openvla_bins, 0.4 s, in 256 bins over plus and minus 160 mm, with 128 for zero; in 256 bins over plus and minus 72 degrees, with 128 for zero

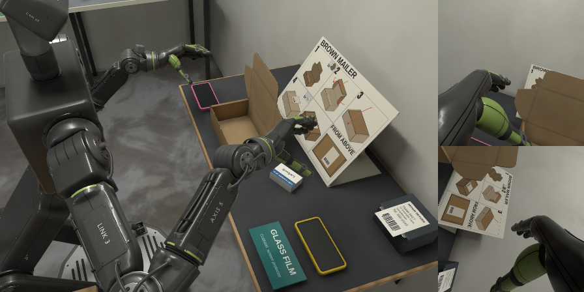R 200 10 836, 87 31 37, 7 -84 54, 96, tips 15 -12 123, 21 106 124, 4 106 125, -13 107 122, -28 104 102. L -68 -263 1223, 85 53 6, -51 83 -22, 96, tips 15 12 123, 21 -106 124, 4 -106 125, -13 -107 122, -28 -104 102. Base. Camera 897, 0 -70 -71

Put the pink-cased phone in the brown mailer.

97 146 156 152 96 169 255 128 128 128 128 128 128 128 128 128 128 128 128 128 128 128 128 128 128 128 128 128 255 128 128 128 128 128 128 128 128 128 128 128 128 128 128 128 128 128 128
